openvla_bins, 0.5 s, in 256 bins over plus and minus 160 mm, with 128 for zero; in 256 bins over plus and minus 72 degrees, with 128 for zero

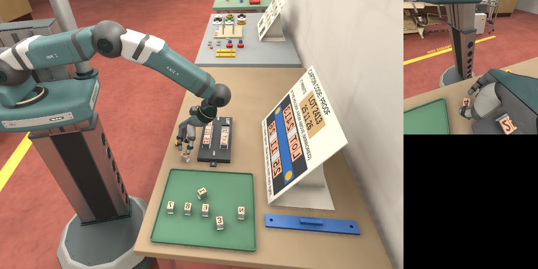R -63 52 917, -19 97 12, -60 -21 77, 20, tips 15 23 124, 15 71 125, 6 44 74. Base. Camera 671, -5 -77 -63

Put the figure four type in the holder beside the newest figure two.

128 125 126 107 184 140 52 128 128 128 128 128 128 128 128 128 128 128 128
